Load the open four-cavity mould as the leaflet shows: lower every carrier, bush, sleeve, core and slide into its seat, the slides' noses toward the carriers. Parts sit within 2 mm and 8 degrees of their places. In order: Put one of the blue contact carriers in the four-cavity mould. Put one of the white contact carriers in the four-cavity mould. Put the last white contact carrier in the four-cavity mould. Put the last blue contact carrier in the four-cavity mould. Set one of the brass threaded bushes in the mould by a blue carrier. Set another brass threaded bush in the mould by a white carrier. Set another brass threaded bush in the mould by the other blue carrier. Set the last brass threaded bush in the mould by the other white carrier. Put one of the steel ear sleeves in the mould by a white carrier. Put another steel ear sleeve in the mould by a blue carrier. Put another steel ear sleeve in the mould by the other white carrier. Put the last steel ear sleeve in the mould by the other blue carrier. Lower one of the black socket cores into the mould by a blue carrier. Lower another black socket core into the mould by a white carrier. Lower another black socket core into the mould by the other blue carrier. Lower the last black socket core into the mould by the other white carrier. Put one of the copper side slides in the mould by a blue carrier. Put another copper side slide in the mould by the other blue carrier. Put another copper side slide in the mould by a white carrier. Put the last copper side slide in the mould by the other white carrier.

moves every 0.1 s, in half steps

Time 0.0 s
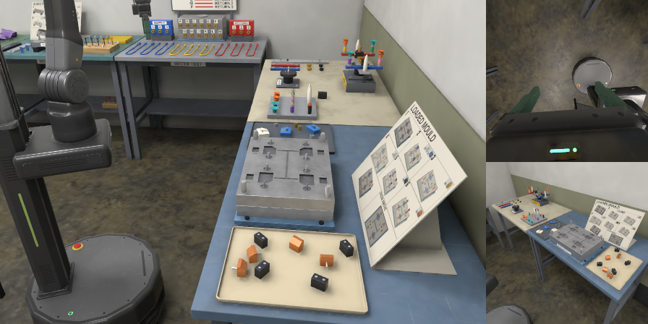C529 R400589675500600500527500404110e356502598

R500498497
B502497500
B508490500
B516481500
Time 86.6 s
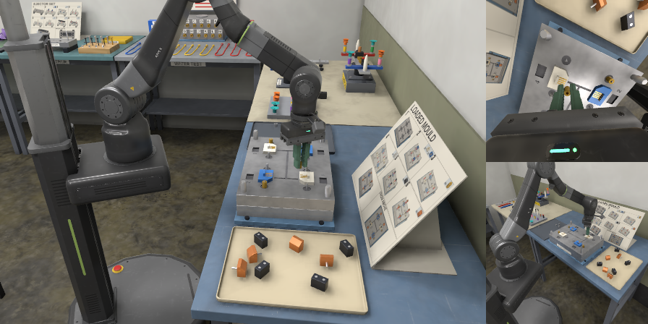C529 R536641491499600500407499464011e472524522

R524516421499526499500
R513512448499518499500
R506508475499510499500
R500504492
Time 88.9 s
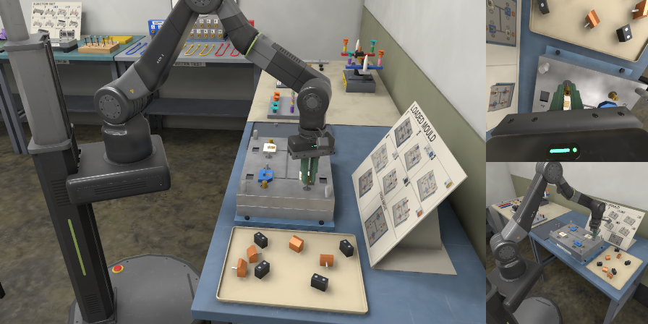C529 R540645479500600500402500478011e477529515

R497508500
R497512500
R496514501
R497516503
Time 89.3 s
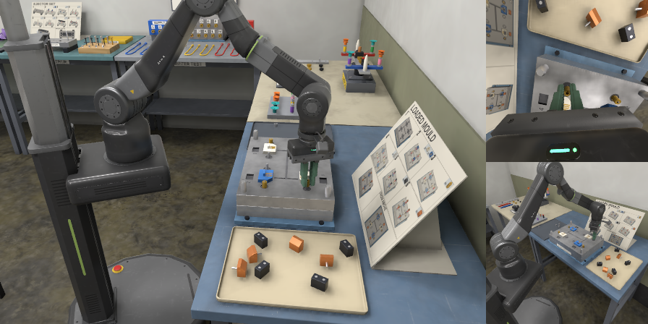C529 R540648478500600500402500478011e478531515

R499516501
R499512501
hold
R497500503
hold
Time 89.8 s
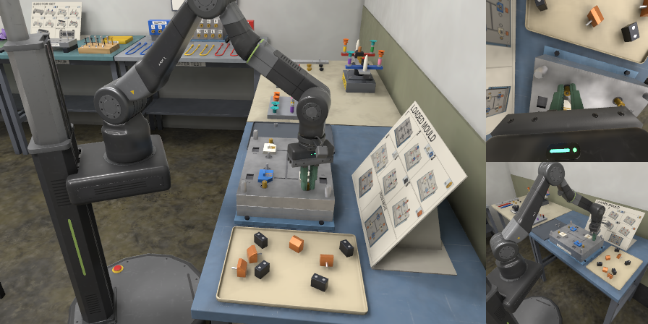C529 R540651478500600500402500478011e479532515

hold
R499498501500500500515
hold
hold
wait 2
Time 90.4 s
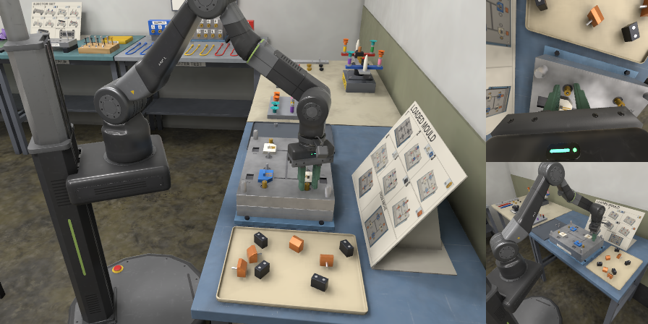C529 R540651479500600500402500478026e479532515

R496498501
hold
hold
hold
R499486501
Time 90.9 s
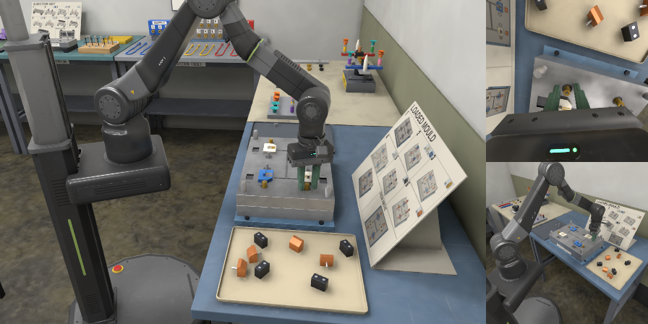C529 R540651479500600500402500478026e479532515

R500470506
R504456524500498500500
R509454550500496500500
R516466577500494500500
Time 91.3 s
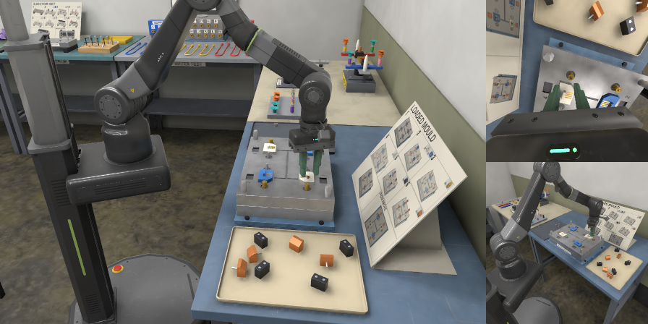C529 R542642486500600500403500476026e476528518

R522480596500492500500
R524492605500492500500
R526496606500490500500
R526498609500490500500
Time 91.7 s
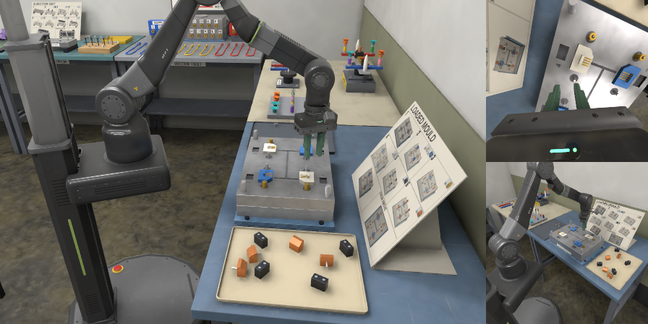C529 R548641508500600499405500470026e477527530

R526498609501490499500
R524498608501492499500
R524498608500492500500
R526498609500490500500
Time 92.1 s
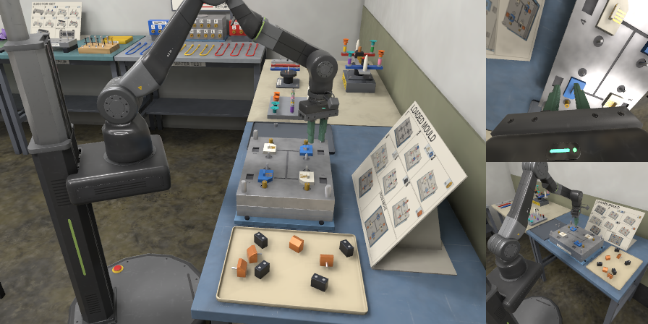C529 R554641532500600499407499463026e479528542

R526500609503490500500
R526498606503490500500
R526498606500490500500
R524502608500492500500
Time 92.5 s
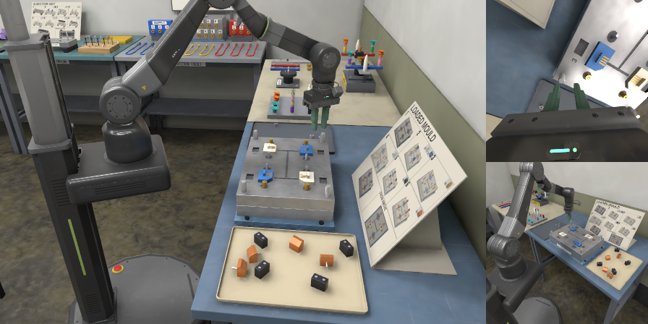C529 R560641555499600500410499457026e481532553

R524510608501492499500
R523528601501492499500
R523544595501492499500
R523556589501492499500
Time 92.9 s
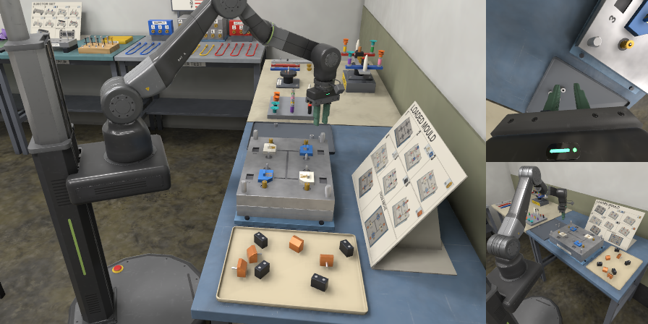C529 R566648577500600500413500451026e486541565

R522564585500492500500
R519568579500492500500
R515566572501494499500
R511550548501496499500
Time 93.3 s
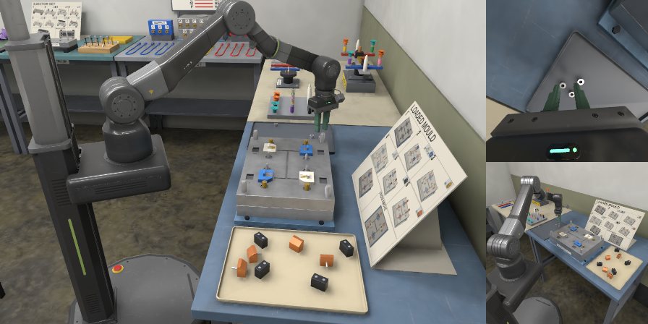C529 R570663594499600500415499447026e492555576

R504534524
R501518507
R499508501
R499502499
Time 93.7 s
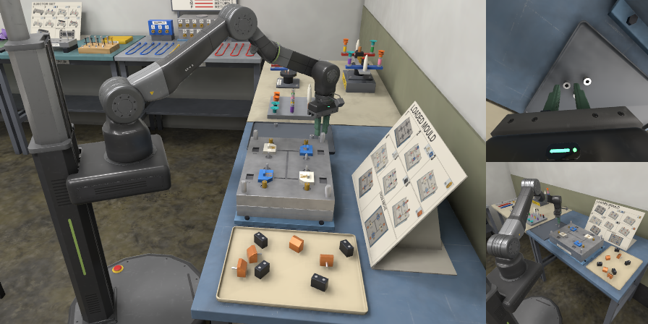C529 R571666596500600500415500447026e493559578

hold
hold
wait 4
R500498497
hold
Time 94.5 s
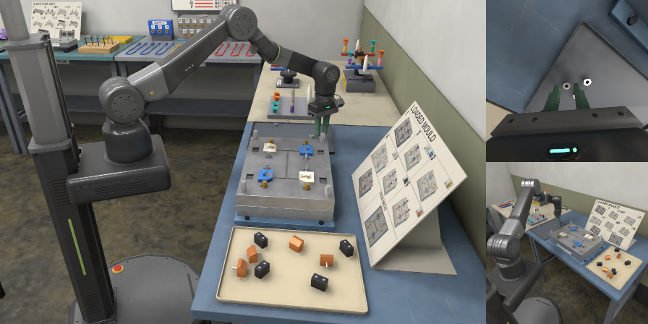C529 R571667595500600500415500447026e493560578

hold
hold
R499502499
R499506499
R499510499
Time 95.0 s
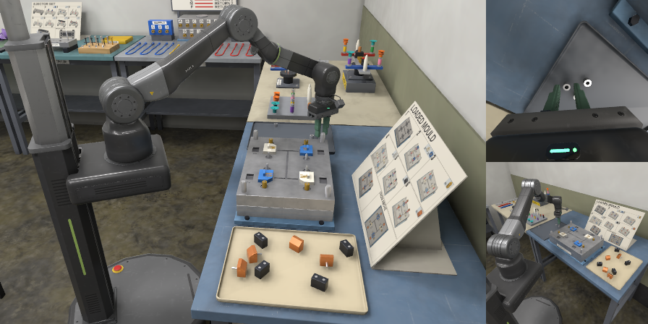C529 R571668595500600500415500447026e494560578

R499512499
R499514499
R500512500
R500506500
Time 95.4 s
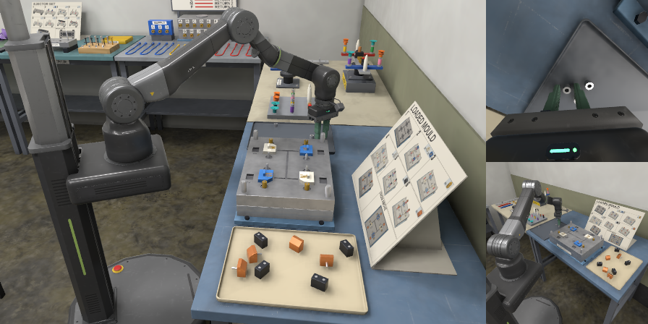C529 R571671595499600500415500447026e494562578

R499502499
R499500499500500500474
hold
hold
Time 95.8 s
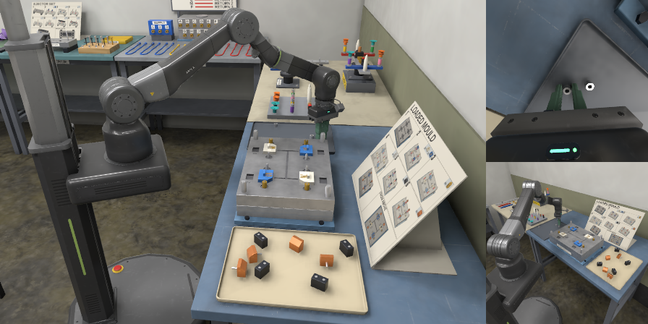C529 R571671595499600500415499447015e495563578

hold
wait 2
R496484493
R492466480500502500500
R486444457501506499500
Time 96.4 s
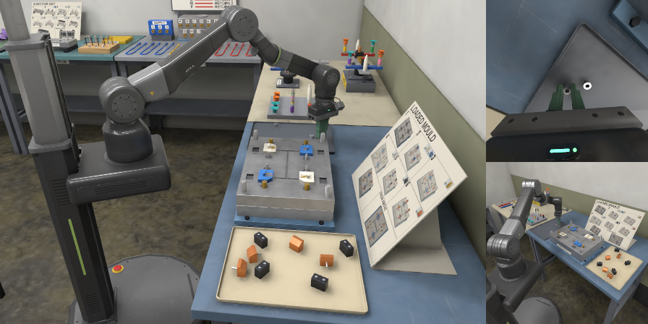C529 R571669594500600500415500447015e494559577

R480432436500510500500
R475426423500512500500
R475428421499514501500
R475430418499514501500
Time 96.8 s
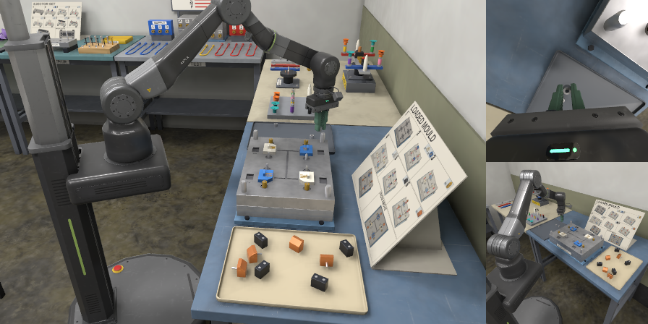C529 R566653579500600500411500455015e488545568

R474434416500514500500
R471444411500514500500
R470454406499514501500
R469472402499516501500
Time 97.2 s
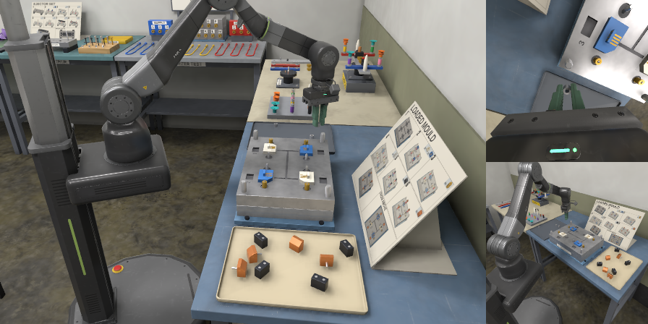C529 R560641559500600500407500465015e481533557

R467488398500516500500
R467498395500516500500
R467500395500518500500
R466500396499518501500
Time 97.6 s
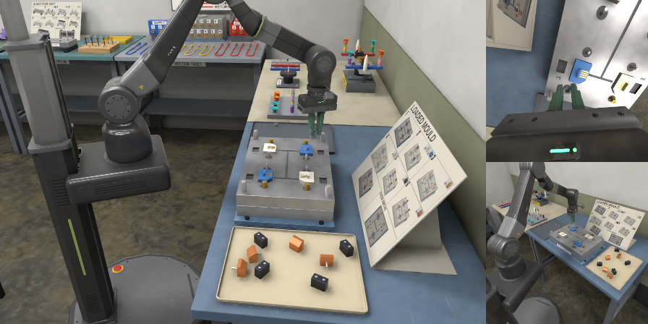C529 R553640537500600501403500477015e478527545

R466504396499516501500
R469508396499516499500
R469512399499516499500
R471514411499516501500
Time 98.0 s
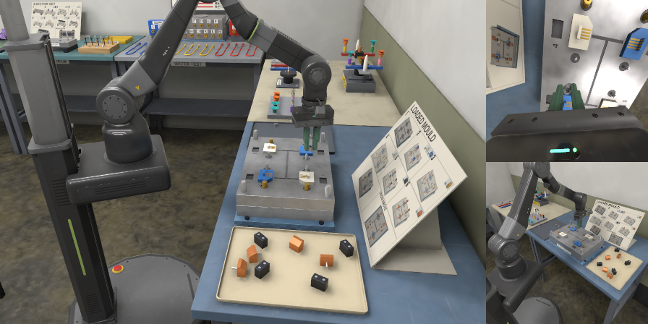C529 R546642514500600500401500489015e476526534

R475514426499512501500
R484512455500508500500
R490506479
R494504494
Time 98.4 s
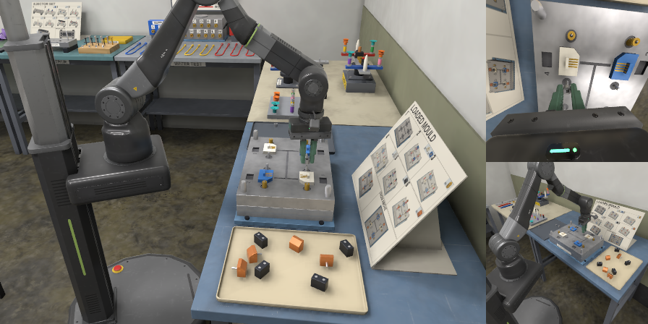C529 R543644503500600501400500496015e476526528

R497504500
hold
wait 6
R497498503
hold
